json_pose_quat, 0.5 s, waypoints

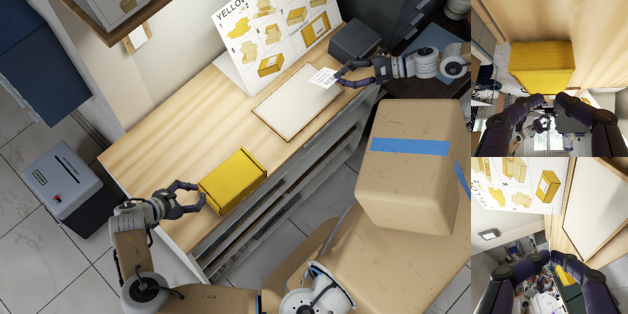R 412 -309 136, 69 65 -31, -43 3 -90, 0, tips 0 -6 145, 0 6 146. L 452 212 110, -3 -77 -64, 100 -4 0, 14, tips 0 16 146, 0 -15 147. Base. Camera 0 394 1347, 33 -24 -91, -69 -72 -6
{"right": {"position": [0.412, -0.309, 0.136], "rotation": [0.569, -0.683, 0.436, -0.143], "gripper": 0.000, "thumb": [0.000, -0.006, 0.145], "index": [0.000, 0.006, 0.146]}, "left": {"position": [0.452, 0.212, 0.110], "rotation": [0.294, 0.654, 0.626, -0.307], "gripper": 0.014, "thumb": [0.000, 0.016, 0.146], "index": [0.000, -0.015, 0.147]}, "base": [0.000, 0.000, 0.000]}

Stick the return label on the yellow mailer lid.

{"right": {"position": [0.416, -0.160, 0.136], "rotation": [0.545, -0.686, 0.471, -0.106], "thumb": [0.000, 0.004, 0.141], "index": [0.000, -0.008, 0.139]}, "base": [0.000, -0.001, 0.000]}
